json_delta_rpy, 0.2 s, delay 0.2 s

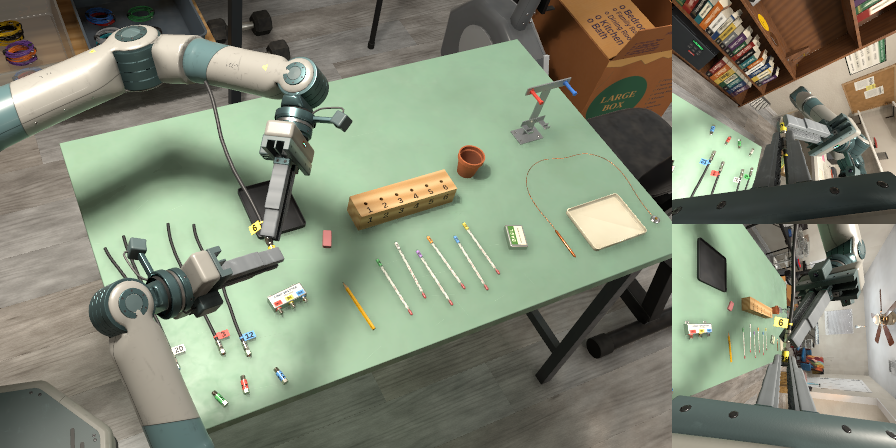R 621 -4 1109, 86 39 -32, 39 -10 92, 11. L 629 43 1119, -34 -84 -42, -40 -28 88, 10. Camera 473 -627 2071, 22 56 -80, 97 -22 11

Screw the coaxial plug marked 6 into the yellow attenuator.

{"right": {"grip": 0.00}, "left": {"position": {"x": -1.7, "y": -1.3, "z": 1.4}, "rotation": {"roll": 2.9, "pitch": -13.6, "yaw": -2.9}, "grip": 0.06}}
